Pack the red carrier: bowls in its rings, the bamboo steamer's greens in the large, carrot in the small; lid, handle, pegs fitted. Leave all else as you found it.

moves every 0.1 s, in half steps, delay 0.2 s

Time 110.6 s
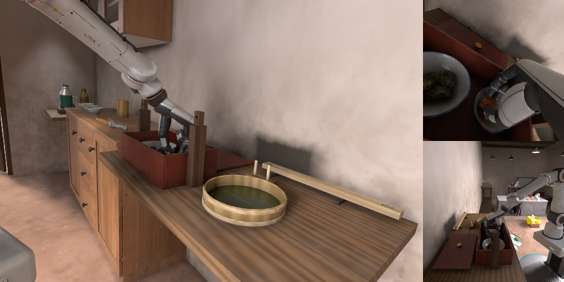C513 R477564451500600500585500552027t521542676i534590678m509591678r486557592l469556583e395457354

hold
hold
R500486500
R500462500
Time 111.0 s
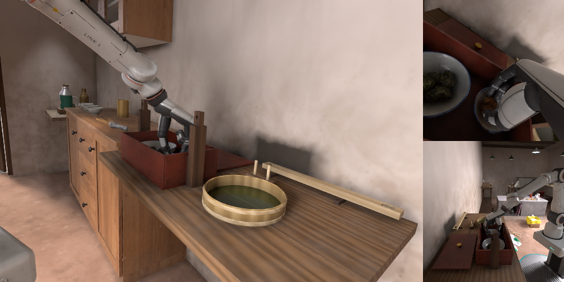C513 R477564451500600500585500552033t521539676i534594678m509594678r486557593l470556585e395457354

R506440509500498500500
R515430526500492500500
R525434550500486500500
R533448573500484500500
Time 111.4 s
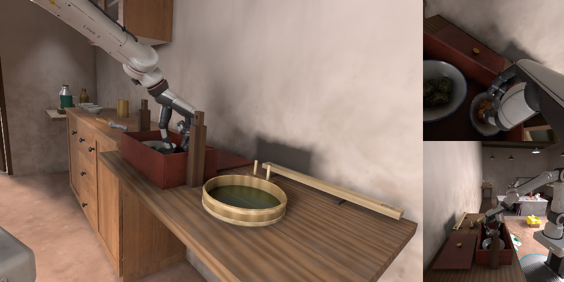C513 R478555453500600501585500553033t521539676i534594678m509594678r486557594l470556585e394456352

R541466585500484500500
R543478591500482500500
R544490592502480499500
R544506592502482499500
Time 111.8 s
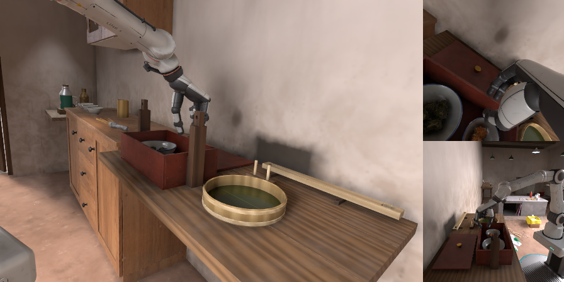C513 R486545469499600499577501563033t521539676i534594678m509594678r486557594l470556585e401459361

R547520589504484499500
R544534584504484499500
R547546578504484499500
R547558574504486499500
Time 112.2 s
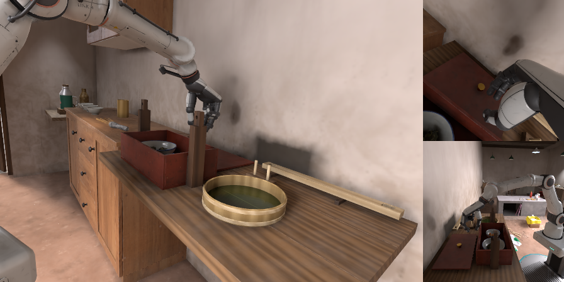C513 R495547489499600499568502574034t521539676i534594678m509594678r486557594l470556585e414469378

R539558560504490499500
R530550544504494499500
R521532526
R511514511504498499500
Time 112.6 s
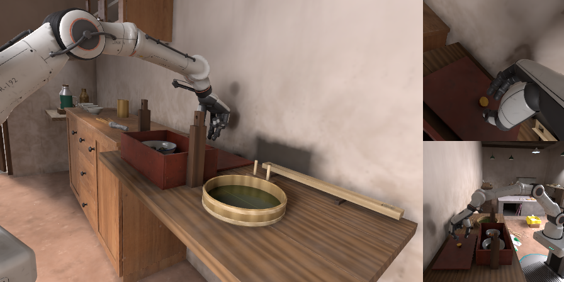C513 R505560505499600498559502580034t521539676i534594678m509594678r486557594l470556585e427488395

R500500500
hold
hold
R497522499502502499500t500495500i500505500m500505500
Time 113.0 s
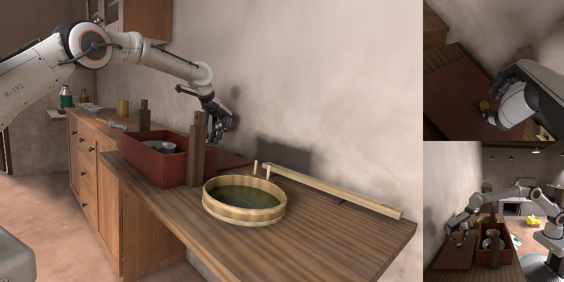C513 R506562507499600500559501581034t521539676i534594678m509594678r486557594l470556585e428490396

R495542498501502497500
R494550496
R496538495502500499500
R497522497t500499500
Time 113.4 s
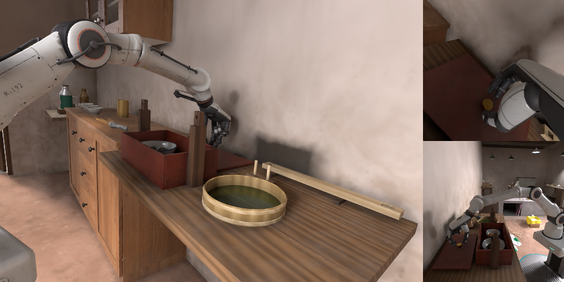C513 R506568507500600500559500581042t521535676i534599678m509598678r486557594l470556585e427489395

hold
hold
hold
hold
Rt500503500i499498500m500496499
